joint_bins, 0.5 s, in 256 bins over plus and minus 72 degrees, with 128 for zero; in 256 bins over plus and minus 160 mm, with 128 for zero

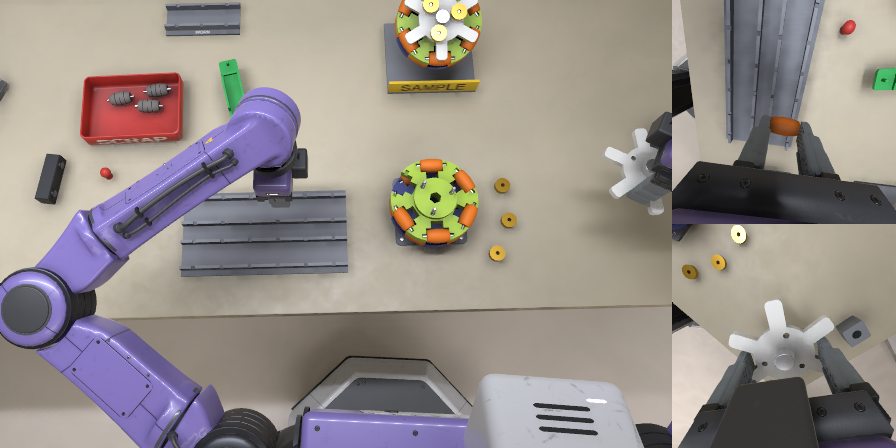R joints 124 62 74 100 -27 -126 17, 482 -308 167, 0 0 -100, 91 -42 0, 82. L joints 104 60 91 113 -35 -124 10, 449 230 112, 0 -1 -100, 100 5 0, 35. Torso joints 580. Base. Camera 142 132 963, 29 1 -96, 5 -100 0

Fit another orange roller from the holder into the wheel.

128 128 128 128 128 128 128 202 124 89 133 107 127 129 116 73 129 128 128 128
